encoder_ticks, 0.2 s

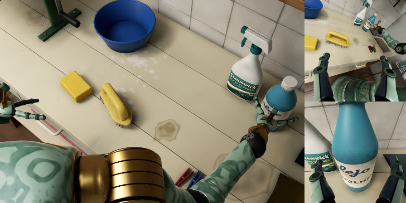R joints 1 21 47 71 65 -11 39, 328 -586 978, 74 -64 -19, -66 -75 0, 83, tips 0 -61 90, 0 62 89. L joints 14 46 -27 117 -83 53 -116, 333 63 1077, 17 -90 -40, -83 -35 43, 83, tips 0 50 96, 0 -49 97. Torso joints 534. Camera -157 -186 1812, 55 -5 -84, -10 -99 -1
2061,2282,2582,2855,2782,1922,2488,83,0,-61,90,0,62,89,2207,2576,1744,3379,1102,2653,734,83,0,50,96,0,-49,97,534

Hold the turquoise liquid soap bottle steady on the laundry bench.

2058,2368,2472,2765,2926,2005,2447,83,0,-58,91,0,59,92,2207,2577,1744,3379,1102,2653,734,83,0,50,96,0,-49,97,534
